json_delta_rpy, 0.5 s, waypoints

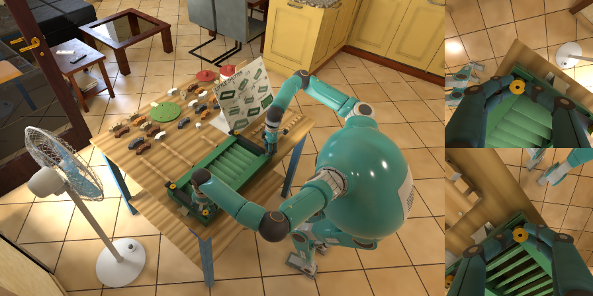R 398 66 79, 0 1 -100, -76 65 0, 16, tips 0 -17 145, 12 16 146, -12 18 146. L 444 516 78, -1 0 -100, 91 41 -1, 15, tips 0 16 144, 12 -16 146, -12 -16 145. Base. Camera 45 954 1122, 39 -55 -74, -82 -58 0

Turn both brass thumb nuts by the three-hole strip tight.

{"right": {"position": {"x": -1.2, "y": -0.4, "z": 0.0}, "rotation": {"roll": -0.1, "pitch": 0.1, "yaw": -58.3}, "grip": 0.01, "thumb": {"thumb_x": 0.0, "thumb_y": 12.2, "thumb_z": -4.8}, "index": {"index_x": 0.0, "index_y": -8.9, "index_z": -2.9}, "middle": {"middle_x": 0.0, "middle_y": -9.6, "middle_z": -3.0}}, "left": {"position": {"x": -0.8, "y": -1.9, "z": 0.1}, "rotation": {"roll": -0.2, "pitch": -0.3, "yaw": -62.1}, "grip": 0.01, "thumb": {"thumb_x": 0.0, "thumb_y": -11.7, "thumb_z": -4.6}, "index": {"index_x": 0.0, "index_y": 9.1, "index_z": -3.6}, "middle": {"middle_x": 0.0, "middle_y": 8.1, "middle_z": -3.0}}, "base": {"forward": 0.1, "left": 0.1, "turn_left": 0.0}}
